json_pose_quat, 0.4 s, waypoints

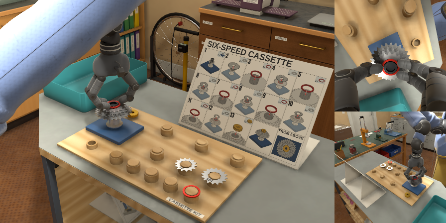R 704 -356 107, 1 2 -100, -62 79 0, 32, tips 0 -29 159, 15 26 160, -15 26 160. Base. Camera -315 -760 691, 85 19 -49, 23 -97 1
{"arm": {"position": [0.704, -0.356, 0.107], "rotation": [0.009, -0.326, 0.945, 0.005], "gripper": 0.032, "thumb": [0.000, -0.029, 0.159], "index": [0.015, 0.026, 0.160], "middle": [-0.015, 0.026, 0.160]}, "base": [0.000, 0.000, 0.000]}

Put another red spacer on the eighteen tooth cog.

{"arm": {"position": [0.705, -0.356, 0.103], "rotation": [0.000, -0.330, 0.944, 0.005], "gripper": 0.029, "thumb": [0.000, -0.027, 0.159], "index": [0.015, 0.025, 0.160], "middle": [-0.015, 0.025, 0.160]}}
